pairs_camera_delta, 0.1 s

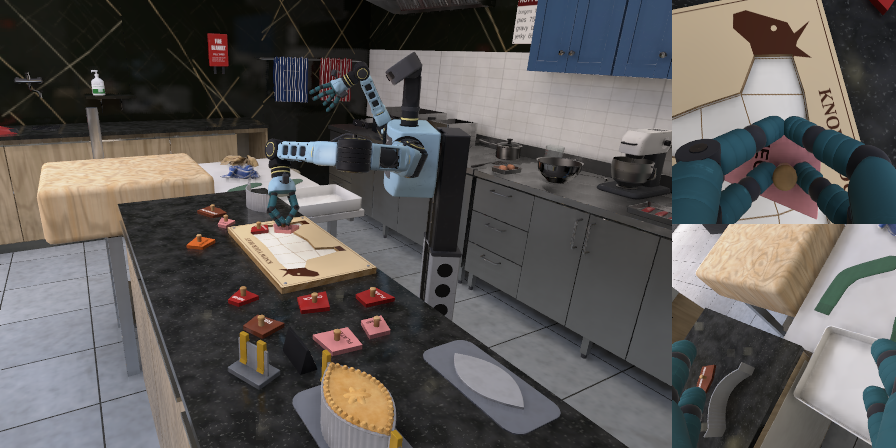R -68 -549 2098, -81 50 30, 42 15 89, 112, tips 19 -66 131, 19 66 131, -19 66 131, -19 -66 131. L -157 -10 1433, 9 99 -12, -96 5 -26, 0, tips 19 7 130, 19 -7 130, -19 -12 131, -19 14 131. Base. Camera 612, 3 -94 -34

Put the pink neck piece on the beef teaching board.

R: position x=+0 y=+0 z=+0 rotation rx=+0.1 ry=+0.0 rz=+0.1 | L: position x=+28 y=+27 z=-42 rotation rx=+0.3 ry=-11.9 rz=-5.2 thumb thumb_x=+0 thumb_y=-2 thumb_z=-1 index index_x=+0 index_y=+3 index_z=-2 middle middle_x=+0 middle_y=+6 middle_z=-2 ring ring_x=+0 ring_y=-7 ring_z=-2 | base forward=+0 left=+0 turn_left=+0.0
